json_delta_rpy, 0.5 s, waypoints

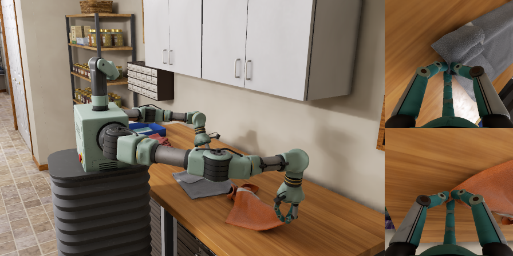R 587 -496 85, 1 10 -99, 14 98 10, 4, tips 0 -6 146, 9 7 146, -8 9 146. L 611 233 49, 3 -47 -88, 3 -88 47, 6, tips 0 10 147, 8 -5 146, -10 -9 146. Base. Camera -194 -1433 765, 38 88 -28, 92 -39 1

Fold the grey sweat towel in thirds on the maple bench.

{"right": {"position": {"x": 9.4, "y": 24.6, "z": -10.8}, "rotation": {"roll": 0.0, "pitch": -0.1, "yaw": 0.1}, "grip": 0.12, "thumb": {"thumb_x": 0.0, "thumb_y": 20.4, "thumb_z": -13.5}, "index": {"index_x": -26.1, "index_y": -17.3, "index_z": -20.6}, "middle": {"middle_x": 22.9, "middle_y": -16.8, "middle_z": -19.0}}, "left": {"position": {"x": -3.0, "y": 5.3, "z": -0.8}, "rotation": {"roll": 0.9, "pitch": 0.3, "yaw": 1.4}, "grip": 0.12, "thumb": {"thumb_x": 0.0, "thumb_y": -22.0, "thumb_z": -13.5}, "index": {"index_x": -26.1, "index_y": 15.1, "index_z": -20.8}, "middle": {"middle_x": 25.3, "middle_y": 18.0, "middle_z": -19.8}}, "base": {"forward": 0.1, "left": -0.2, "turn_left": 0.0}}
